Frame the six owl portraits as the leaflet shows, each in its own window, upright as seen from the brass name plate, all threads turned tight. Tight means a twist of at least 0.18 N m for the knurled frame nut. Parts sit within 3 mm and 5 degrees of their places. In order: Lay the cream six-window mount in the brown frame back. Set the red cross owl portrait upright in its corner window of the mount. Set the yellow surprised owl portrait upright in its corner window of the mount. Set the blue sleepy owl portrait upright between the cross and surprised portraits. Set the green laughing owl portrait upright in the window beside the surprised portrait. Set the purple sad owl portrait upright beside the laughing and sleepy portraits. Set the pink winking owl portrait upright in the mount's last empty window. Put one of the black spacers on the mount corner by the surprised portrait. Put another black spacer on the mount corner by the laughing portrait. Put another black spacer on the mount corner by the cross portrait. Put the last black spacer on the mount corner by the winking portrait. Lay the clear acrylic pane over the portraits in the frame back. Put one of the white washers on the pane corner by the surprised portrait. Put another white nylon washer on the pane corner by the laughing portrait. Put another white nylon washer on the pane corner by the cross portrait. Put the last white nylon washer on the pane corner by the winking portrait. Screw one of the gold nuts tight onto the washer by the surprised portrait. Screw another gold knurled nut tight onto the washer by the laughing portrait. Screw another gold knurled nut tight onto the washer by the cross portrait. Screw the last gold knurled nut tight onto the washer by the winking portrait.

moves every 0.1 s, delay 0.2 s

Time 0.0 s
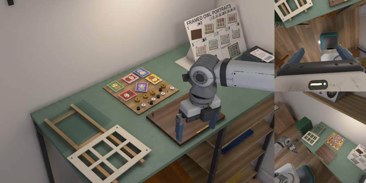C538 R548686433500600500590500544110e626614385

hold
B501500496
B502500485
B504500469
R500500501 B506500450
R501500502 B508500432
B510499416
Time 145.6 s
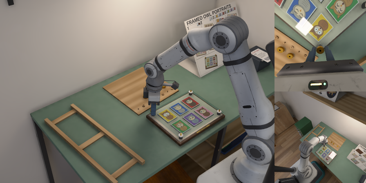C538 R521748526500600500496500400031e573627482

R500500500
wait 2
R500500500500475500500
R500500500500450500500
R500500500500438500500
R500500500500438500500
R500499499500438500500
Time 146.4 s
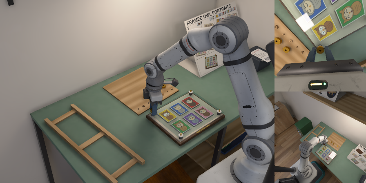C538 R521748526500600500540500408031e573627482

R500499499500437500500
R500500500500437500500
R500500500500437500500
R500500500500438500500
R501500500500438500500
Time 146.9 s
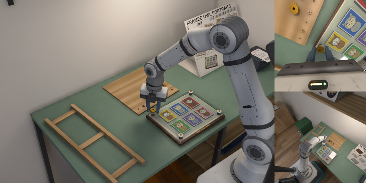C538 R521748526500600500600500496031e573627481

R501500500500437500500
R500500500500437500500
R500500500500438500500
R500500500500438500500
R500500500500437500500
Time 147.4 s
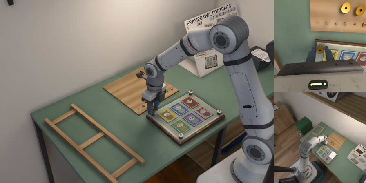C538 R521748526500600500547500588031e573627481

R500499500500437500500
R500499500501437500500
R500500500501438500500
R500500500500438500500
R500500500500437500500
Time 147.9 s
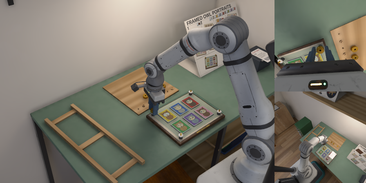C538 R521748526500600500451500587031e573627481

R500500500500437500500
R501500500500437500500
R500500500500438500500
R500499500500442500482
R500499500500462500500
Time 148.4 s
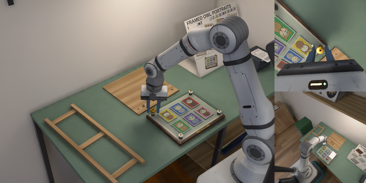C538 R521748526500600500402500482031e573627482

hold
R500500500
R500500500500504500500
R500500500500525500500
R500500500500548500500
